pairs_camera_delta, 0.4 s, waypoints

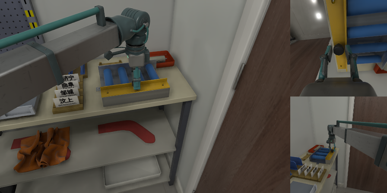R -35 -55 740, -2 76 65, -18 -64 75, 38. Base. Camera 522, 1 -76 -65

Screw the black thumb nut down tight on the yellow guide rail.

position x=+0 y=+0 z=+0 rotation rx=+0.4 ry=-10.2 rz=-9.1 grip=-13 | base forward=+0 left=+0 turn_left=+0.0
